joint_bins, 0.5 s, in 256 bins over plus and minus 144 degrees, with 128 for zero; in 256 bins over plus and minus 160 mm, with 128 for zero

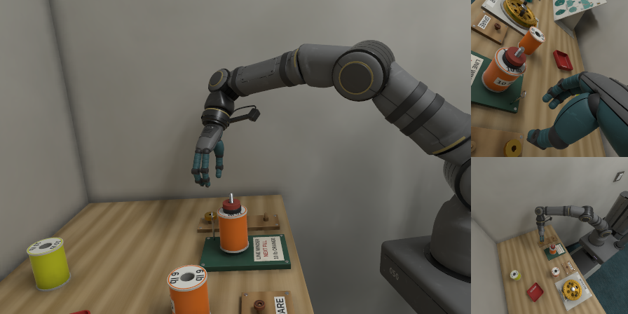R joints 28 41 -21 62 50 88 -104, 500 -228 134, 0 0 -100, 60 80 0, 42, tips 12 12 104, 20 67 105, 6 66 105. Torso joints 506. Base. Camera 520 452 366, -11 -96 -27, -99 13 -6

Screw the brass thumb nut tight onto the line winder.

130 133 129 127 129 125 125 133 128 128 128 128 128 128 128 128 128 128 128 128 128
